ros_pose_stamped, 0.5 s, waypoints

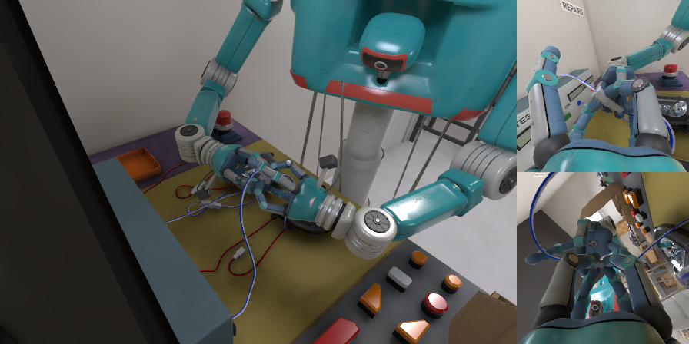R 354 -151 1017, 23 97 1, -96 22 -19, 11, tips 0 -15 123, 9 0 121, 0 9 121, -15 0 124. L 375 -153 1041, -10 -99 12, -83 15 54, 9, tips 0 12 111, 76 0 121, 0 -11 111, -75 0 122. Base. Camera 774 15 1403, -71 -31 -63, -42 91 3
right_pose: {position: {x: 0.3541, y: -0.1511, z: 1.0167}, orientation: {x: -0.487, y: 0.506, z: 0.388, w: 0.597}}
right_gripper: {position: 0.0108}
right_thumb: {thumb_x: 0.0000, thumb_y: -0.0150, thumb_z: 0.1233}
right_index: {index_x: 0.0092, index_y: 0.0000, index_z: 0.1211}
right_middle: {middle_x: 0.0000, middle_y: 0.0092, middle_z: 0.1210}
right_ring: {ring_x: -0.0147, ring_y: 0.0000, ring_z: 0.1236}
left_pose: {position: {x: 0.3752, y: -0.1526, z: 1.0415}, orientation: {x: 0.568, y: -0.346, z: 0.320, w: 0.675}}
left_gripper: {position: 0.0090}
left_thumb: {thumb_x: 0.0000, thumb_y: 0.0119, thumb_z: 0.1110}
left_index: {index_x: 0.0756, index_y: 0.0000, index_z: 0.1214}
left_middle: {middle_x: 0.0000, middle_y: -0.0105, middle_z: 0.1107}
left_ring: {ring_x: -0.0750, ring_y: 0.0000, ring_z: 0.1219}
base: {forward: 0.0000, left: 0.0000, turn_left: 0.000}

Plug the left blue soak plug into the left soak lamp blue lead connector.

right_pose: {position: {x: 0.3544, y: -0.1507, z: 1.0176}, orientation: {x: -0.487, y: 0.505, z: 0.388, w: 0.597}}
right_gripper: {position: 0.0000}
right_thumb: {thumb_x: 0.0000, thumb_y: -0.0072, thumb_z: 0.1194}
right_index: {index_x: 0.0032, index_y: 0.0000, index_z: 0.1181}
right_middle: {middle_x: 0.0000, middle_y: 0.0026, middle_z: 0.1182}
right_ring: {ring_x: -0.0019, ring_y: 0.0000, ring_z: 0.1177}
left_pose: {position: {x: 0.3739, y: -0.1532, z: 1.0407}, orientation: {x: 0.568, y: -0.347, z: 0.320, w: 0.675}}
left_gripper: {position: 0.0294}
left_thumb: {thumb_x: 0.0000, thumb_y: 0.0253, thumb_z: 0.1111}
left_index: {index_x: 0.0846, index_y: 0.0000, index_z: 0.1174}
left_middle: {middle_x: 0.0000, middle_y: -0.0236, middle_z: 0.1108}
left_ring: {ring_x: -0.0850, ring_y: 0.0000, ring_z: 0.1169}
